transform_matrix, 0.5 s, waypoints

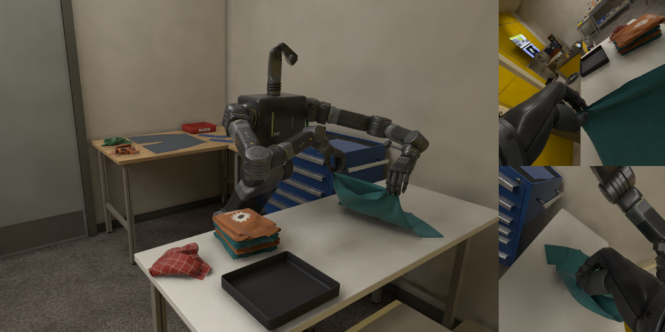R 290 103 1002, 2 14 -99, 14 98 14, 0, tips 16 49 121, 21 56 126, 4 55 126, -12 50 122, -27 51 109. L 566 118 997, 5 -22 -97, -19 96 -22, 0, tips 17 -42 122, 22 -57 125, 5 -57 125, -13 -53 122, -28 -54 110. Base. Camera 1303 -1098 1482, -77 57 -29, 59 81 2
right matrix: -0.990 0.139 0.024 0.290 0.141 0.980 0.141 0.103 -0.004 0.143 -0.990 1.002; gripper: 0.000; thumb: 0.016 0.049 0.121; index: 0.021 0.056 0.126; middle: 0.004 0.055 0.126; ring: -0.012 0.050 0.122; little: -0.027 0.051 0.109
left matrix: -0.981 -0.189 0.045 0.566 -0.195 0.956 -0.219 0.118 -0.002 -0.223 -0.975 0.997; gripper: 0.000; thumb: 0.017 -0.042 0.122; index: 0.022 -0.057 0.125; middle: 0.005 -0.057 0.125; ring: -0.013 -0.053 0.122; little: -0.028 -0.054 0.110
base: 0.000 0.000 0.000

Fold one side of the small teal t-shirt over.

right matrix: -0.991 0.131 0.024 0.289 0.133 0.976 0.173 0.036 -0.001 0.174 -0.985 1.054; gripper: 0.001; thumb: 0.017 0.057 0.117; index: 0.020 0.045 0.122; middle: 0.005 0.049 0.123; ring: -0.012 0.049 0.121
left matrix: -0.976 -0.210 0.062 0.567 -0.219 0.936 -0.276 0.047 0.000 -0.283 -0.959 1.049; thumb: 0.017 -0.051 0.118; index: 0.021 -0.049 0.122; middle: 0.005 -0.053 0.123; little: -0.027 -0.055 0.110
